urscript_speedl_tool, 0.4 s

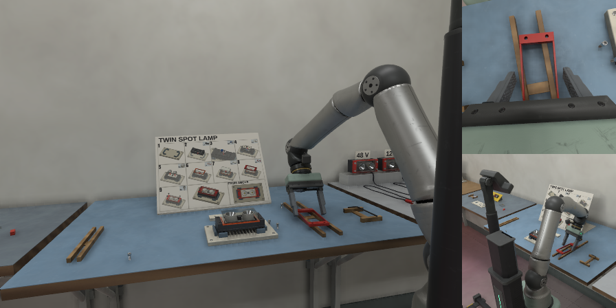R 237 289 796, 5 84 -54, -100 0 -8, 78. Base. Camera 318, 0 13 99, 100 3 0

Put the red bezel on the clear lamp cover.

speedl(in_tool([0.000, 0.001, 0.000, 0.00, 0.00, 0.00]), a=5)
rq_move(139)
set_base([0.000, 0.000, 0.000])
